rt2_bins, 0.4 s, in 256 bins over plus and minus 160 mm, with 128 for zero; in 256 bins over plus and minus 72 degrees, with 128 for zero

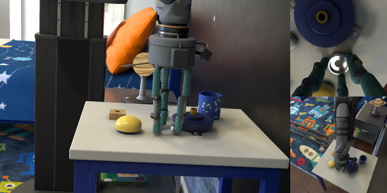R 614 296 19, 0 0 -100, 37 93 0, 41. Camera 1524 187 308, -97 6 -24, 5 100 7

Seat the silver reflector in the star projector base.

0 128 128 128 128 128 128 186
